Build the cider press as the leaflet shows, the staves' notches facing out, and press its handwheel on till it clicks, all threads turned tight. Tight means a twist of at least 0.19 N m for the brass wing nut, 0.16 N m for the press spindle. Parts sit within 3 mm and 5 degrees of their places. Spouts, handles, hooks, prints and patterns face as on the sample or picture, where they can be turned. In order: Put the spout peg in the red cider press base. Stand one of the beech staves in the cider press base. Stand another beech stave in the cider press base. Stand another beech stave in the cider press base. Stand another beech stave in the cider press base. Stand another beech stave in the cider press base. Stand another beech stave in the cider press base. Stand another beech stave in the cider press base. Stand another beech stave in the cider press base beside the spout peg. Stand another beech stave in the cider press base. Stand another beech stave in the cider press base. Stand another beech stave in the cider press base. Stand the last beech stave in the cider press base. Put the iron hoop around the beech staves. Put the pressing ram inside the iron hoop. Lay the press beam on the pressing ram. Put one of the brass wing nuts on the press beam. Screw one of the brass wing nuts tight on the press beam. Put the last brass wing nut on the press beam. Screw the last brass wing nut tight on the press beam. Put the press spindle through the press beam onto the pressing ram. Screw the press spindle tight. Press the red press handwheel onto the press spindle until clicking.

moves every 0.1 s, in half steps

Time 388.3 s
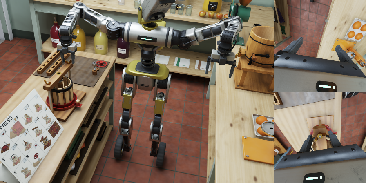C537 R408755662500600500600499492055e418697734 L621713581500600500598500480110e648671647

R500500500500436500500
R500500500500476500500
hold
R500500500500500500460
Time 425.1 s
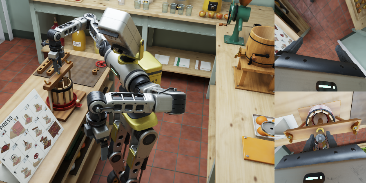C537 R399749633501600499523501597040e440697692 L478713447500600500546500411110e546671467

hold
R500500500500500500460
hold
hold
hold
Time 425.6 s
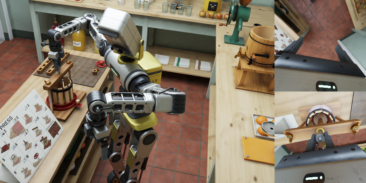C537 R399749633501600499522501598029e440697692 L478713447500600500546500411110e546671467

R500500500500508500500
R500500500500546500500
R500500500500588500500e506480500
R500500500500608500500
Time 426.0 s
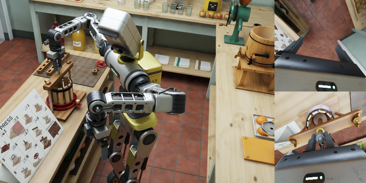C537 R399749633500600499552501585029e440696692 L478713447500600500546500411110e546671467

R500500500500612500500
R500500500500612500500
R500500500500612500500
R501500499500614500500e506476497
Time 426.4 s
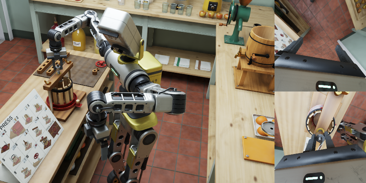C537 R399749633500600499598501519029e441692692 L478713447500600500546500411110e546671467

R501500499501614501500
R501500499500612500500
R501500499500612500500
R501500499500612500500
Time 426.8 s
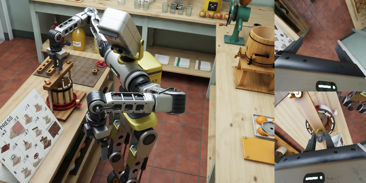C537 R399749633499600500580501440029e442687691 L478713447500600500546500411110e546671467

R500500497500612500500e501466487
R500500497500612500500
R500502497501614501500
R499500499500614500500
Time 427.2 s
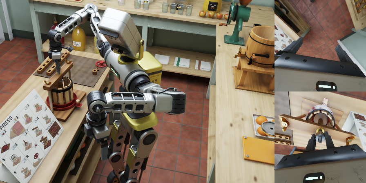C537 R399749633500600501520501402029e442680688 L478713447500600500546500411110e546671467

R499500499500612500500
R499500499500612500500
R499500499500612500500
R499502499500612500500
